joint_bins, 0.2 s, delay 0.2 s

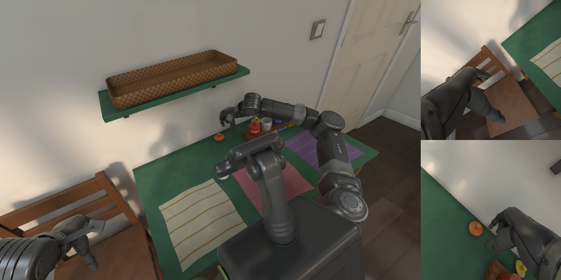R joints 126 47 -80 98 70 -71 42, 683 -188 843, 16 3 -99, 97 20 16, 15, tips 15 26 124, 16 69 125, 6 43 74, -10 40 66, -21 39 60. L joints 151 93 -68 121 101 -108 30, 384 412 923, 0 0 -100, -100 0 0, 96, tips 15 12 123, 21 -106 124, 4 -106 125, -13 -107 122, -28 -104 102. Torso joints 43. Base. Camera 46 190 1416, 69 -30 -66, -48 -87 -10

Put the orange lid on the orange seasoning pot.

124 123 127 124 123 132 130 38 128 126 128 127 129 128 128 128 129 128 128 128 129 128 128 128 128 128 128 128 128 128 255 128 128 128 128 128 128 128 128 128 128 128 128 128 128 128 128 128 128 128
